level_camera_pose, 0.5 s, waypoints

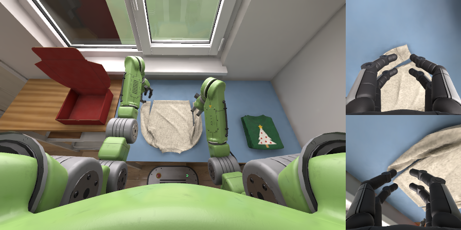R 150 625 377, -2 97 25, -60 19 -77, 26, tips 18 -21 146, 18 21 147, -18 21 147, -18 -21 146. L -178 660 477, -1 100 0, 60 0 80, 26, tips 19 21 146, 18 -21 147, -18 -21 146, -18 21 146. Base. Head 0 62. Camera 742, 0 88 47, 100 0 0
R537656344498597525440519423026t500500500i500500500m500500500r500500500 L455665369499600500560500580026t500500500i500500500m500500500r500500500 B500500500 E500500

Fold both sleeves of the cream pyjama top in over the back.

R539669368499600504491503400027 L456671371500600499509501600026
